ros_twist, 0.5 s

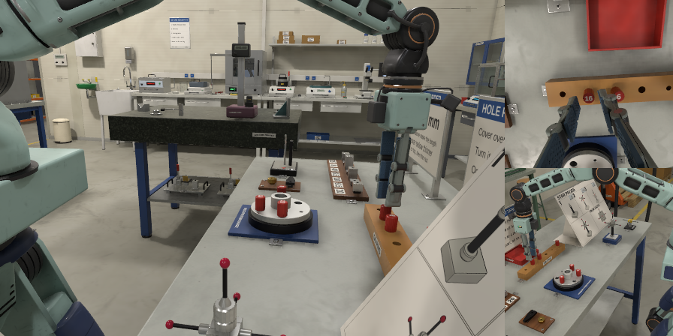R 668 171 91, 0 0 -100, 9 -100 0, 33. Base. Camera 440 -459 301, -4 96 -26, 100 5 2

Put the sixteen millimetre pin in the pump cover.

twist: {linear: {x: 0.000, y: -0.001, z: -0.023}, angular: {x: 0.00, y: 0.00, z: 0.00}}
gripper: {position: 0.033}
cmd_vel: {linear: {x: 0.000, y: 0.000}, angular: {z: 0.000}}
